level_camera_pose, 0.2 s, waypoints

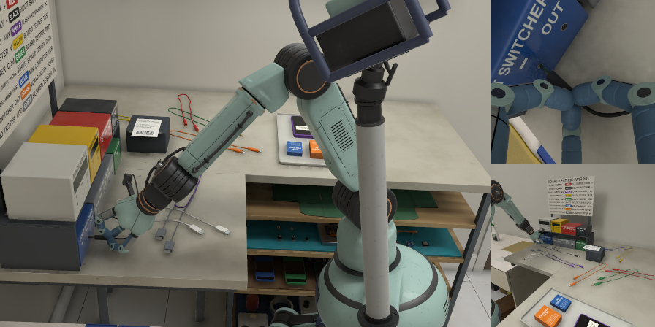R -266 804 995, -63 77 14, 78 62 10, 1, tips 0 -8 130, 9 2 134, -8 3 134. Base. Camera 1683, 3 51 86, 100 -6 0
R433701499437577514578562510001t500500500i500500500m500500500 B500500500

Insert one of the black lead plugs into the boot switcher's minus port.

R433701498437577514578562510000t500508495i483493486m517492486
